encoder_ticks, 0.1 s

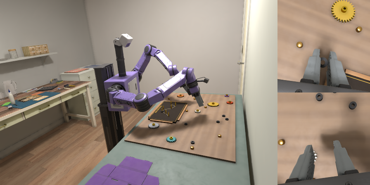R joints 88 34 113 78 -72 -116 -102, 652 -189 896, 36 1 -93, 0 -100 -1, 38. L joints 150 4 39 100 -50 -49 -96, 572 36 896, 56 0 -83, 0 -100 0, 17. Torso joints 556. Base. Camera 650 -1317 1356, -32 89 -31, 95 31 -11
3052,2430,3330,2936,1232,731,892,38,3753,2090,2489,3183,1482,1496,953,17,556,0,0,2048

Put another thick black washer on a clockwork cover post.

3045,2335,3351,2754,1064,872,729,38,3837,2032,2530,3265,1523,1509,1033,0,556,0,0,2048
